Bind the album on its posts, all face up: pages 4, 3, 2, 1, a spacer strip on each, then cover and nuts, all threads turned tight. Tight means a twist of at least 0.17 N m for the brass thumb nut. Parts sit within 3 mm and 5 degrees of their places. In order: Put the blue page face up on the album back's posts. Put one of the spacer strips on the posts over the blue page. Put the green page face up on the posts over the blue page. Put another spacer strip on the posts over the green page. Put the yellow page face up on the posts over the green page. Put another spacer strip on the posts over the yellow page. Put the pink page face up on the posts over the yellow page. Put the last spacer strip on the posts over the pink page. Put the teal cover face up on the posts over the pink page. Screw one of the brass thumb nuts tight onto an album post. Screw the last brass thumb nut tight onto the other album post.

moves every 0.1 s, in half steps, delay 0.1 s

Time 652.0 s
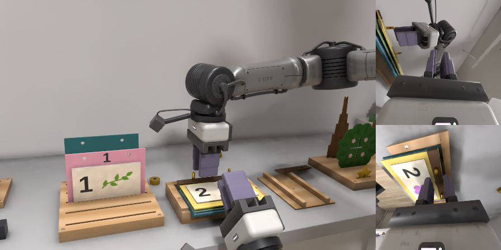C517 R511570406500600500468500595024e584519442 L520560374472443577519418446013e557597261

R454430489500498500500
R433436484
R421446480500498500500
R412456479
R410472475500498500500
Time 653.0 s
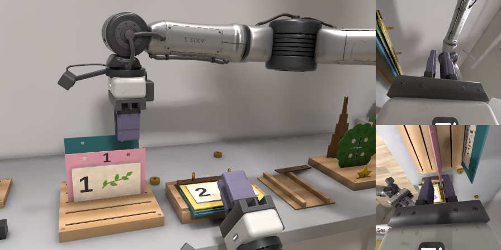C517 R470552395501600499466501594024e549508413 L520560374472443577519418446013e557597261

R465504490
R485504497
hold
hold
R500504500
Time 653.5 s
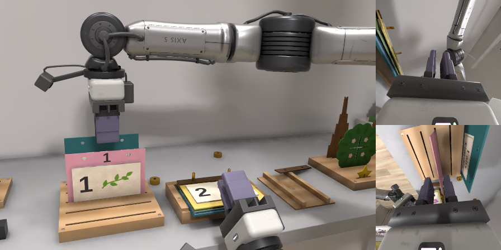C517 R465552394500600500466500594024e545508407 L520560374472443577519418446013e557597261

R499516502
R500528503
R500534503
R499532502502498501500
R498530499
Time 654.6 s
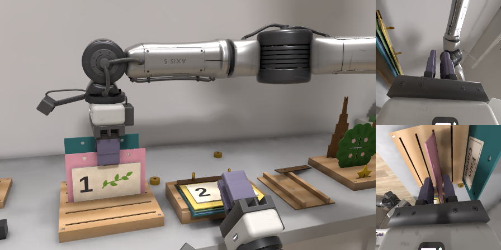C517 R465563394500600501466499594024e545513407 L520560374472443577519418446013e557597261

hold
hold
hold
hold
hold
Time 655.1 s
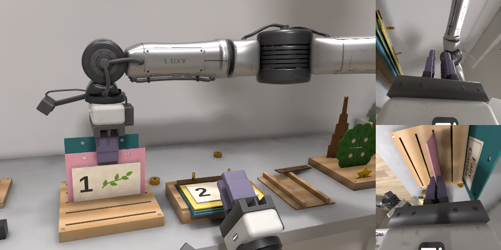C517 R465563394500600501466499594002e545513407 L520560374472443577519418446016e557597261

R501488498
R501466498
R501440498497500500500
R501420498
R502406501
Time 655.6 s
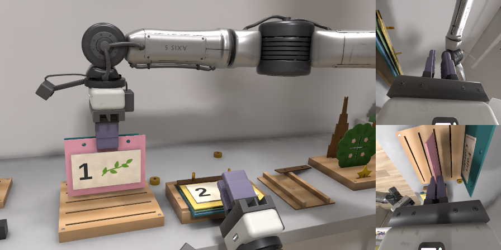C517 R465552394499600500467500594001e546507408 L520560374472443577519418446016e557597261

R503396502498498499500
R515408506491498496500
R539438511477500491500
R556470518468500487500
R560494519463500486500
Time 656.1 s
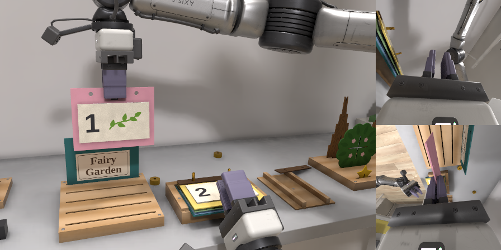C517 R472532396505599486466515593001e550499414 L520560374472443577519418446016e557597261

R562506517463500486500
R562510517463500486500
R562510520462500485500
R560508519462500485500e545522544
R560508519463500486500e547516544
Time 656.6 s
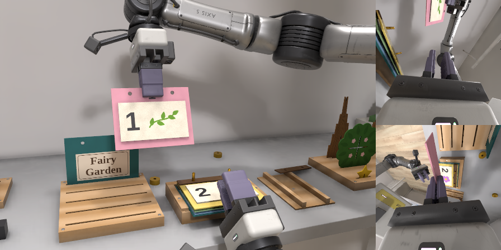C517 R488534401517587453470549582001e561508427 L520560374472443577519418446016e557597261

R560506519465500487500e549516542
R560506519463500486500e545520537 L497492510
R560506519463500486500 L489478529
R555504520466500486500 L481460550
R546502518471500489500 L476450564
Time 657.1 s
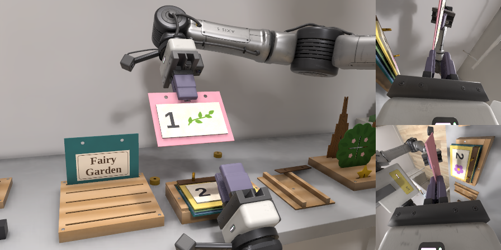C517 R504535405526565428478576561001e573514436 L518555380472443577519418446016e555597268

R531500512480500493500 L479452561
L482462549
L486472537
L487476532
L491482523
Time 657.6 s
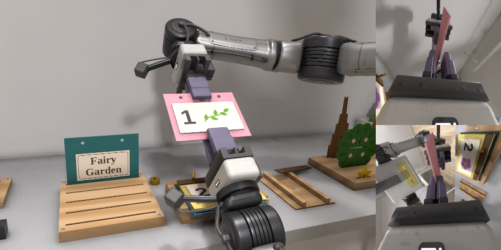C517 R508535407527558423480582554001e577517438 L513546392472443577519418446016e550594282

L496492512
hold
L500500497
hold
L500500500500500500484
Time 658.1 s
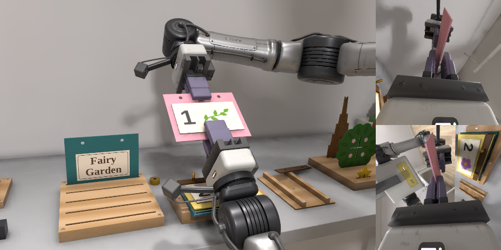C517 R508535407527558423480582554001e577517438 L513544394472443577519418446016e550594284

hold
hold
hold
hold
hold
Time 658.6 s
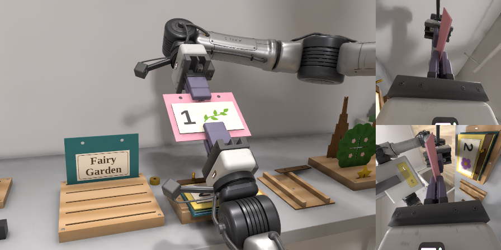C517 R508535407527558423480582554001e577517438 L513544394472442577519418446004e550594284

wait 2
R500500500500500500540
R499500502500500500540
R499500502500500500540
R500500500500500500540
R500500500500500500535
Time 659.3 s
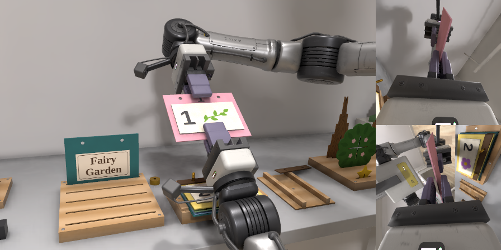C517 R508535407527558423481582554024e576517438 L513544394472443577519418446004e550594284

R499498504
R493484520
R487476535503500502500e485464497
R489490532511502513500e504462508
R499512519519506521500 L500500500498500499500
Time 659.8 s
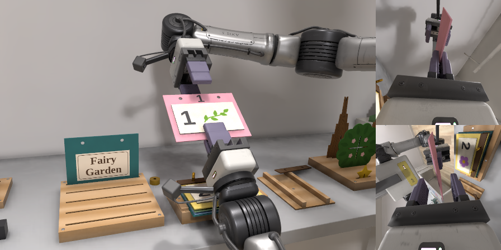C517 R506532412525561425478579557050e575511438 L512544394472443577519418446004e550594284

R507530505524508525500 L505508496491500496500
R508534496526508526500 L512516494480500493500
R506536495526508526500 L514522490473500490500
R505536496525510527500 L515524489468500489500
R507536497525510527500e548518519 L515526489467500488500
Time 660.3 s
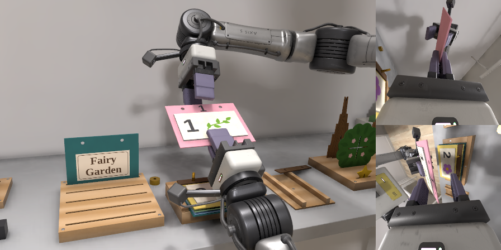C517 R507541412503580440467557575050e587512444 L515549392469460586513408462004e556595280

R508536496526508526500 L518526488468500487500
R505534496526508526500 L518526488468500487500
R507534497526508526500 L515526489468500489500
R507532497526508526500 L515526489468500489500
R507532497525508527500 L517526487469500488500e530498502
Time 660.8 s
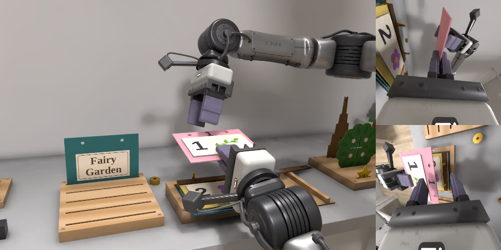C517 R509550411478590462463528588050e598515448 L520556389467491594503400492004e565595279

R507532497525508527500 L517532487469500488500e526498501
R507530497524508525500 L515540489471500489500e523498499
R505526496521508522500 L510542493480500493500e516500494
R504520498516506519500 L505538496490500497500e509502487
L501526498e503502490
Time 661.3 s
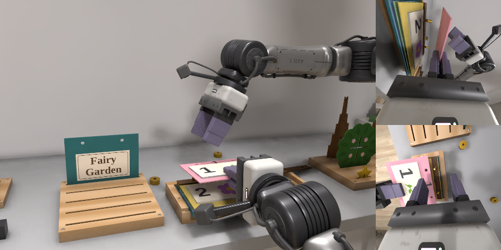C517 R511558411457588482465502594050e606518450 L523566386467513593495401513004e571595277

R500502500503502502500 Le501500496
hold
hold
hold
hold
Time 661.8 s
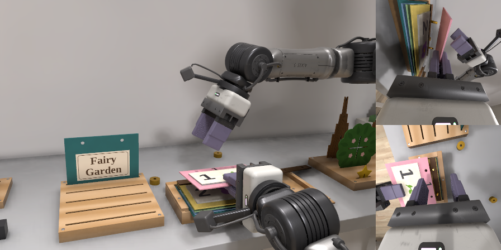C517 R511558410456588484466500594050e606518450 L523567386467514593496401513004e571595277

hold
L499500502
L498500506
L496500509
L495502511500502500500
L496502509
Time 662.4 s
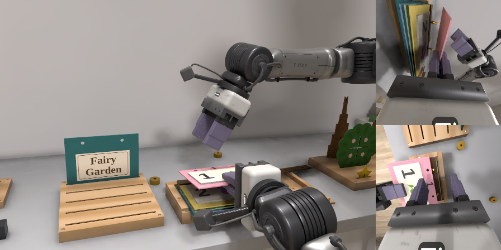C517 R511558411456588484466500594050e606518450 L522567388467513593496401513004e569595278

L496502509500502500500
L499502509
L499502509500502500500
L497504508
L498508503
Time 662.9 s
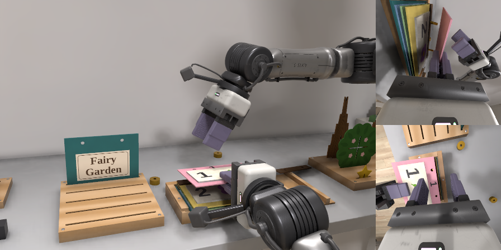C517 R511558411456588484466500594050e606518450 L521568390469514594496401513004e567595279

L499510502
L500510500
L500510500
L500510500
L500510500497500498500
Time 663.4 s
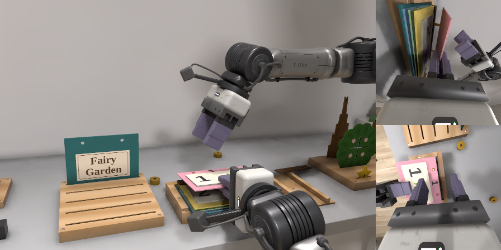C517 R511558411456588484466500594050e606518450 L521570391469514594496401513004e567595279

L500510500492500497500
L500508500492500497500
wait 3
L500500500500500500510
L500500500500500500509
hold
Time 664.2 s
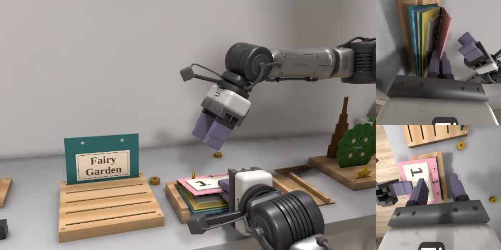C517 R511558411456588484466500594050e606518450 L521572391469518593494402517004e568595279

hold
hold
hold
R513504507501496498500 L502498494
R534510517502492497500 L507496480
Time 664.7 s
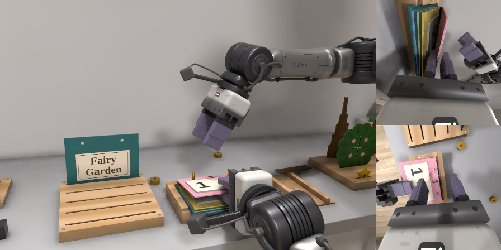C517 R511558411456588484466500594050e607518450 L521572390469518593494402517013e568595279

R561518531505490493500 L514496466
R584522541509486491500 L519496457
R597526547510482490500 L518492454503500502500
R600526549510480490500 L513482458510500503500e502504452
R600526552510480490500 L503478468520500507500e494504454
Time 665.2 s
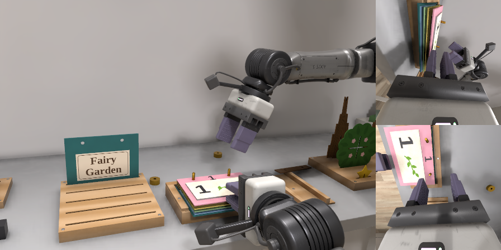C517 R531563420464592485454497589050e627516452 L525570381469516594495401515013e571596269

R600526552510480490500 L496480482527500510500e490504463
R598526553510482490500 L492486494532498511500e484504471
R596524552509482491500 L490486497533498512500e480502476
R582522544507484493500 L489484495533498512500
R563518533506488495500 L490486493533498512500
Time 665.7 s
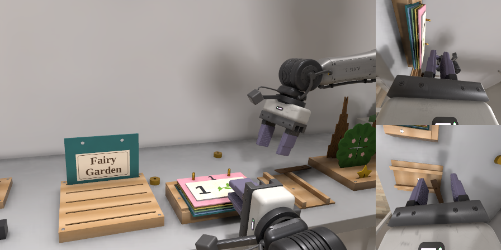C517 R557570434474596487439494579050e650512449 L523565377468489594503401489013e567597261

R538510520505492496500 L490486493532498513500
R516502509 L489486495532500513500
R502500501 L489486495533500512500
L490486493533498512500
L493488493530498509500
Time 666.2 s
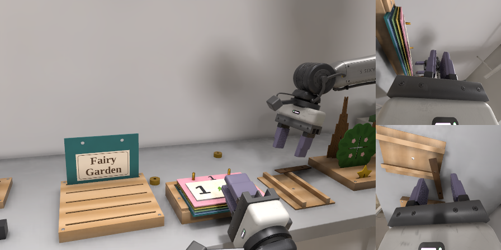C517 R564572437477597489435493576050e654511448 L521562375470457585514409460013e559597260

L496490495526500509500
L495492497517500507500
hold
hold
hold
